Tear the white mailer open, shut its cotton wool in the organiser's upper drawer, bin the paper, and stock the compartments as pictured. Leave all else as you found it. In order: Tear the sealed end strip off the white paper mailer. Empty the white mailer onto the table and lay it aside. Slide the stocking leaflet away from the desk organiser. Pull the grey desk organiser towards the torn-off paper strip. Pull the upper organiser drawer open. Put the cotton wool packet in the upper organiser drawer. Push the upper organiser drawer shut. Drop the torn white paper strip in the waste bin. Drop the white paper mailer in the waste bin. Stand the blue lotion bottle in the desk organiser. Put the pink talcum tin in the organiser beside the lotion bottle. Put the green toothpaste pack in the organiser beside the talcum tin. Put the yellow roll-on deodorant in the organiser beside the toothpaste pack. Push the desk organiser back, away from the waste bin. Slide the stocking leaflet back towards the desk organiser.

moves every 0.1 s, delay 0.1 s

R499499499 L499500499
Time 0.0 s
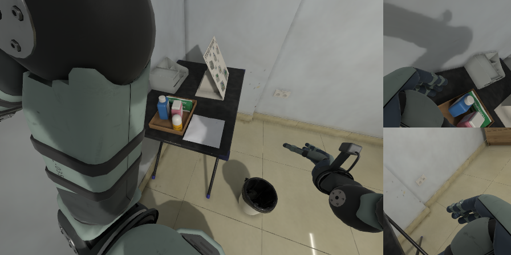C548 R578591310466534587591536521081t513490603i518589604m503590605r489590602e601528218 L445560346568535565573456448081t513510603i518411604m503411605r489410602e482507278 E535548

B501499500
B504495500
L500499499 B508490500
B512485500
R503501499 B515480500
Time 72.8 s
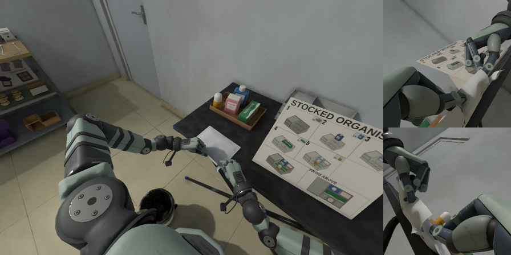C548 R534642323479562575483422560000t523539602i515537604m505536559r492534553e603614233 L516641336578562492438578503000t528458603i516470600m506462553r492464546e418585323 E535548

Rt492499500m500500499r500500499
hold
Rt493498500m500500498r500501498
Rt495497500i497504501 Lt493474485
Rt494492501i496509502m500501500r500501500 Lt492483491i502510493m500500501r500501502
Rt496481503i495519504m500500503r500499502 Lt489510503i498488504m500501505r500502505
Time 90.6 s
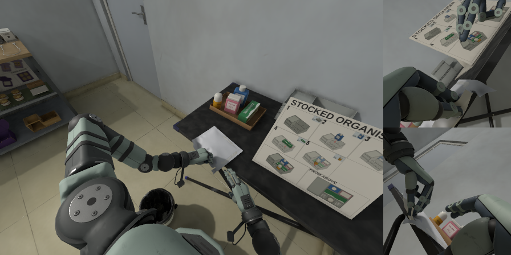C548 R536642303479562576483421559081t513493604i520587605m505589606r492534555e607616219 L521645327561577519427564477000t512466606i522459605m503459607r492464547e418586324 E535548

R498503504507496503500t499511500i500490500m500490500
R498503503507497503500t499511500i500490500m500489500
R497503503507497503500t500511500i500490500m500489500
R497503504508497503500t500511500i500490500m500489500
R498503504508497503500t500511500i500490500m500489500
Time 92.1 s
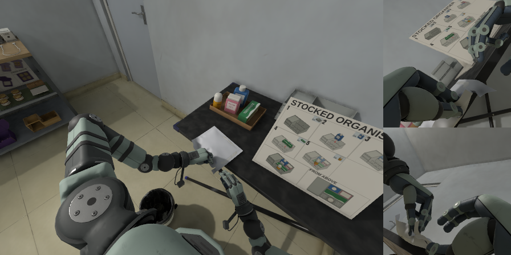C548 R532647311456522587490403520026t513520604i520559605m505559605r492534555e595628225 L521645327561577519427564477000t512466606i522459605m503459607r492464547e418586324 E535548

hold
hold
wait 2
R496501506
R492503514
R491504517
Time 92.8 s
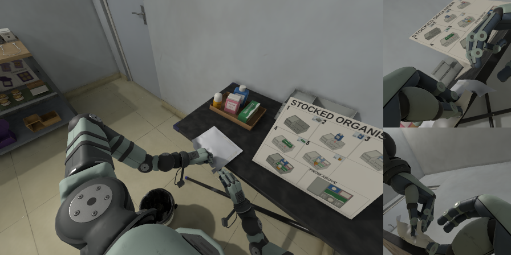C548 R530647313455521587490402519026t513520604i520559605m505559605r492534555e593629227 L521645327561577519427564477000t512466606i522459605m503459607r492464547e418586324 E535548

R492503515e486507508
R496501508e491506503 Le498502499
R499500502e497503501
Re499501501
hold
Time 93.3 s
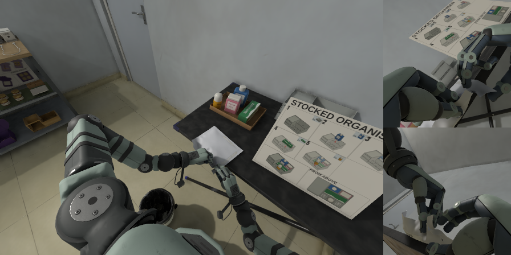C548 R528649319455521587490402519026t513520604i520559605m505559605r492534555e588632230 L522644327561577519427564477000t512466606i522459605m503459607r492464547e418586323 E535548

Rt500501500i500498500m500498500
Rt500505500i500495500m500495500 L500500499
Rm500495500
Rt500504500i500495500m500495500
Rt500504500i500495500m500495500
Rt500504500i500495500m500495500
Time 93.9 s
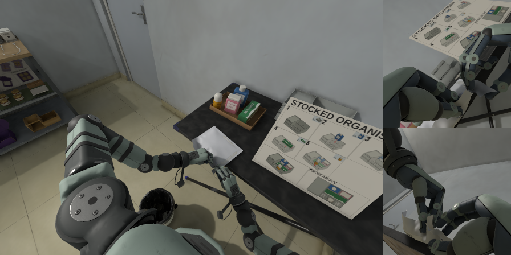C548 R528649319455521587490402519015t513525604i520553605m505553605r492534555e588631230 L521645327561577519427564477000t512466606i522459605m503459607r492464547e418586323 E535548

Rt500504500i500495500m500495500
Rt500504500i500495500m500495500
Rt499504500i500494500m500494500
Rt499504500i500494500m500494500
Rt500505500i500494499m500494499
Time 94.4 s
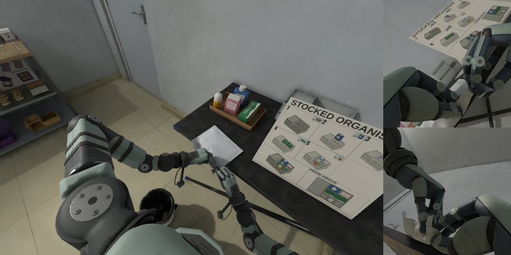C548 R528649319455521587490402519002t513531605i520545606m505546606r492534555e588631230 L521645327561577519427564477000t512466606i522459605m503459607r492464547e418586323 E535548

Rt500505500i500494498m500493499
Rt500506500
Rt500507500
Rt501508497i498497499m499494497
Rt501513495i497495498m499492495r500500498
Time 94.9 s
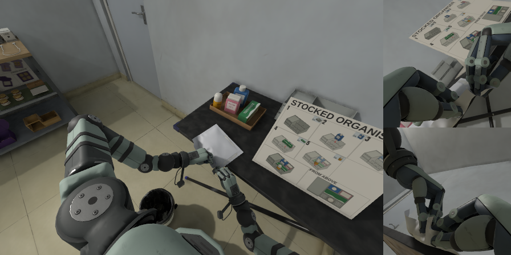C548 R528649319455521587490402519000t512532606i521541605m506543608r492534555e588631230 L522645327561577519427564477000t512466606i522459605m503459607r492464547e418586323 E535548

Rt502516495i497492497m499490495
Rr500500498
Rr500500498
Rr500500498
Rr500500498
Rr500500498
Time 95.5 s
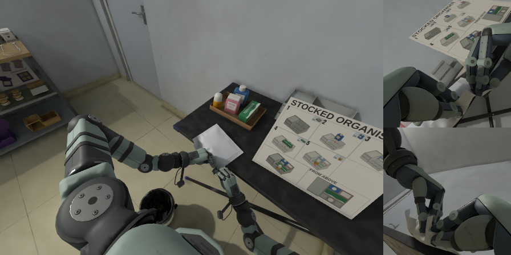C548 R528649319455521587490402519000t512533606i522540605m507543608r492534552e588631230 L521645327561577519427564477000t512466606i522459605m503459606r492464547e418586323 E535548

Rr500500498
Rr500500498
Rr500501498
Rr500501498
hold
Rr500501499
Rr500501499
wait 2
R502496498497501507500t502520493i496492497m497488494
R504493498494503513500
